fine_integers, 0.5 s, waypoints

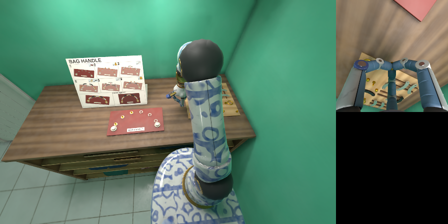R 513 17 68, 0 0 -100, 100 1 0, 2, tips 0 -9 132, 8 4 132, -8 4 132. Base. Head -6 56. Camera 11 144 710, 56 -6 -82, -10 -99 0
51302,1737,6845,22101,22259,10,168,0,-850,13174,786,413,13182,-801,440,13227,0,0,0,-1010,9699

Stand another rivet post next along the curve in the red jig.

50771,21065,6630,22121,22293,36,0,0,-531,12952,329,162,12844,-306,220,12922,-1,-1,0,-1005,9698
